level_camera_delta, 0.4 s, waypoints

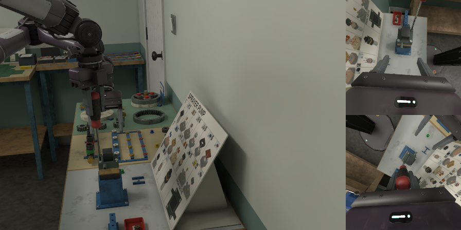R -223 346 1054, 0 100 1, 67 -1 74, 29. L -221 458 1184, 10 82 -57, -98 0 -18, 78. Base. Camera 646, -1 33 94, 100 3 0

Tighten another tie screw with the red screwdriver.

R499508500500489500471 L500500500 B500500500
